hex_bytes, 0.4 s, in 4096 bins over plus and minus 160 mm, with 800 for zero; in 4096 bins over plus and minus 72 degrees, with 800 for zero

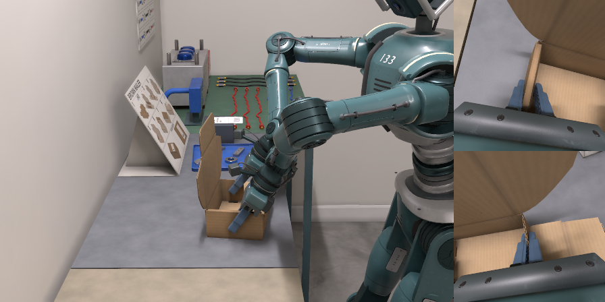R 9 684 1601, -60 80 6, 11 1 99, 2. L 8 691 1392, -54 84 8, 13 -1 99, 21. Base. Camera 727, -1 34 94, 100 2 0

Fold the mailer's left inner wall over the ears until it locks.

800800800800800800FF88067F98017FF8047FEE99800800800
